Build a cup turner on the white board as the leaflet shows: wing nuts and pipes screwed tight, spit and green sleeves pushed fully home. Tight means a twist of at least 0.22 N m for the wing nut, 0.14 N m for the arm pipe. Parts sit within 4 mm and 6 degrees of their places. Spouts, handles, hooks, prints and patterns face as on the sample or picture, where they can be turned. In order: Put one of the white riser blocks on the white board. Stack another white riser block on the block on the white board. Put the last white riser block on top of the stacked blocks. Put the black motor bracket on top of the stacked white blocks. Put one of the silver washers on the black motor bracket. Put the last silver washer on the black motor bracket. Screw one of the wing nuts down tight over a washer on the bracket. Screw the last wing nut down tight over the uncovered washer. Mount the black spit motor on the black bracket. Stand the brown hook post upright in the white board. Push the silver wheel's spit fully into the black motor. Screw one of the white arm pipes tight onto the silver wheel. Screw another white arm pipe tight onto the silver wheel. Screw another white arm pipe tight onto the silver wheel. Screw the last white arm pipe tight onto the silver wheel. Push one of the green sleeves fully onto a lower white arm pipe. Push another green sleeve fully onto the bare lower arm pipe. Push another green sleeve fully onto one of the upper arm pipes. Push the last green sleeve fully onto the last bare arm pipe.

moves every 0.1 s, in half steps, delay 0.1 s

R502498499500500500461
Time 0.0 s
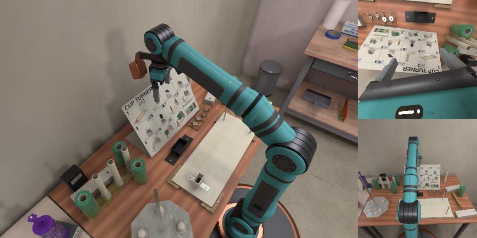C549 R488653425500600500469500405110

R511502501500498500500
R527510506500494500500
R557522516500484500500
R590538527500476500500
R619552539500468500500
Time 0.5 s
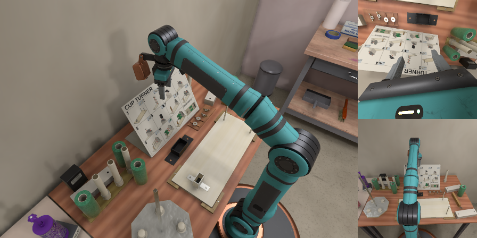C549 R493656426500600500473500404071

R639560546500462500500
R650564549500460500500
R653568549501458502500
R654568551503458500500
R654568551502458499500
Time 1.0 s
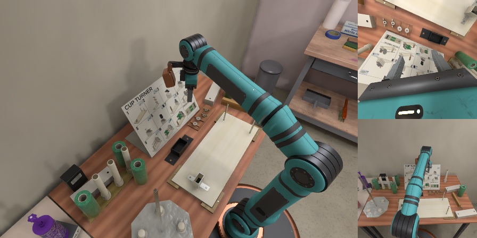C549 R521668436499600499499499400071

R654568551502458499500
R654568551502458499500
R655570552502458499500
R657568551502458499500
R657570551502458499500
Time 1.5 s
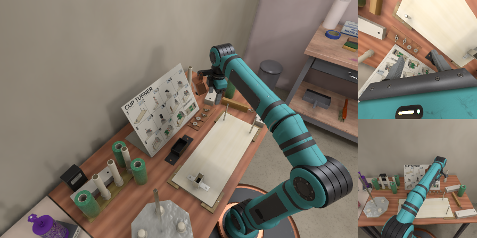C549 R551682446499600500528500404071

R655568552502458499500
R655568552502458499500
R655568552500458497500
R657570551500458497500
R657570551500458497500
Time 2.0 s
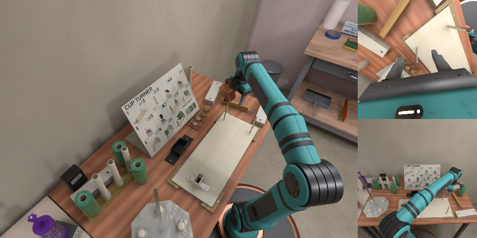C549 R581696457499600499555500416071

R657570551502458499500
R655568552503458497500
R655568552502458499500
R651566551500460497500
R640562547500462497500
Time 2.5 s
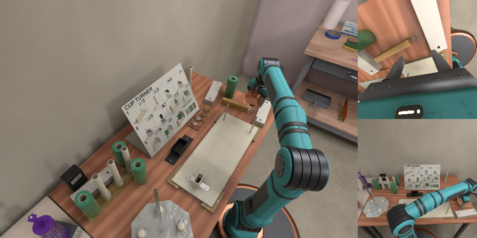C549 R611711467499600500576501436071

R621554540500468497500
R593540530502476499500
R565526520502484499500
R539512511502490499500
hold
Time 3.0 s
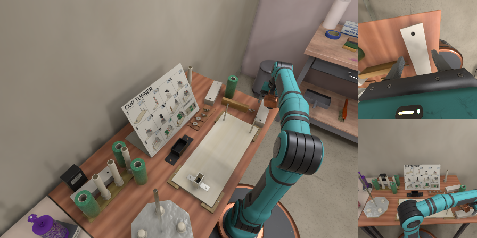C549 R632720474499600500587501451071

R507500502
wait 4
R500496497
R502496496
hold
R502496496
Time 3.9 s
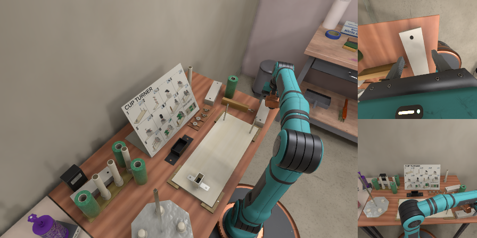C549 R633720475499600500588500452071

hold
hold
R500504500
R500516503
R497532505
R498546507
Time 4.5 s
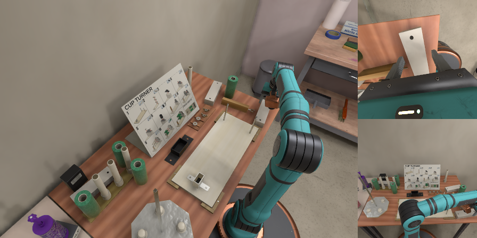C549 R633721475499600500588500452071

R498550504
R500548503
R500536500
R500524497
R500512497
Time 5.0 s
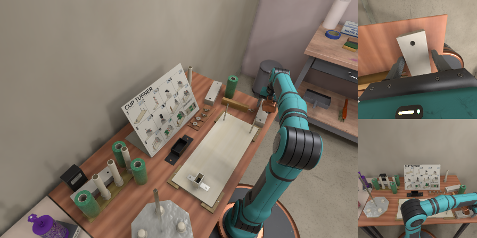C549 R633731476499600500588500452071

hold
hold
R502498499500500500460
R502498499500500500460
R502498499500500500460
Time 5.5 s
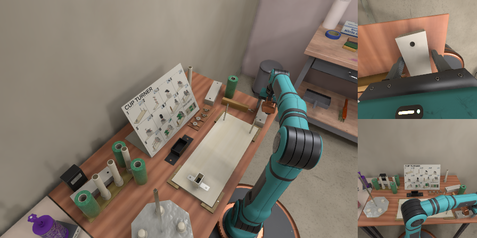C549 R633732476500600500588500452061

R502498499502500499460
R502498499502500499490
R500498497500500500490
R500498497500500500490
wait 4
R502490499
R502482499
R502466499
R502454496
